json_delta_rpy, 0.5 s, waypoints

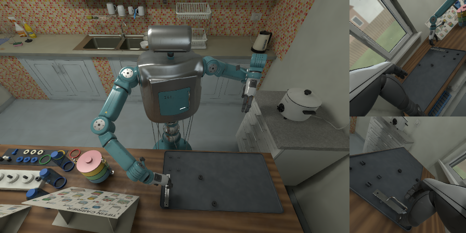R 525 -178 100, 0 0 -100, 34 94 0, 44, tips 15 18 124, 21 76 126, 4 76 126. L 319 340 401, 0 0 -100, -88 48 0, 96, tips 15 12 123, 21 -106 124, 4 -106 125. Base. Camera 834 -185 991, -65 17 -74, 26 97 0

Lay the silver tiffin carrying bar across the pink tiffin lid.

{"right": {"position": {"x": 4.0, "y": 24.2, "z": -7.0}, "rotation": {"roll": 0.1, "pitch": -0.5, "yaw": 3.0}, "grip": 0.46, "thumb": {"thumb_x": -0.2, "thumb_y": 0.1, "thumb_z": 0.0}, "index": {"index_x": 0.0, "index_y": -0.2, "index_z": 0.0}, "middle": {"middle_x": 0.0, "middle_y": 0.1, "middle_z": 0.0}}, "left": {"position": {"x": 0.2, "y": -0.1, "z": -0.1}, "rotation": {"roll": 0.1, "pitch": -0.2, "yaw": 0.2}}, "base": {"forward": 0.1, "left": 0.4, "turn_left": 0.0}}
